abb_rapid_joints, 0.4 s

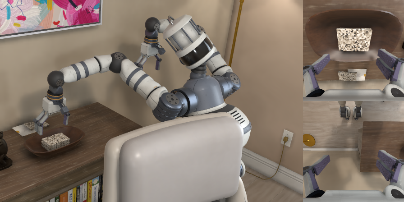R joints 155 6 91 83 129 99 -100, 342 31 249, 0 0 -100, 0 100 0, 120. L joints 141 2 -75 84 69 -76 -81, 410 521 77, 10 3 -99, 0 100 3, 120. Torso joints 357. Camera -832 1334 899, 60 -69 -41, -72 -68 9
T_ROB_R: MoveAbsJ [155.3,6.3,90.7,82.7,129.0,99.1,-100.0], vmax, fine, tool0;
T_ROB_R: g_MoveTo 120.0;
T_ROB_L: MoveAbsJ [140.6,2.0,-75.1,84.4,68.7,-75.9,-81.5], vmax, fine, tool0;
T_ROB_L: g_MoveTo 119.6;
Set_torso [356.9];

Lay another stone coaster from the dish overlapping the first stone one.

T_ROB_R: MoveAbsJ [155.5,6.3,90.7,82.8,129.0,99.1,-100.0], vmax, fine, tool0;
T_ROB_L: MoveAbsJ [139.7,3.4,-73.8,88.5,68.6,-73.6,-85.9], vmax, fine, tool0;
T_ROB_L: g_MoveTo 120.0;
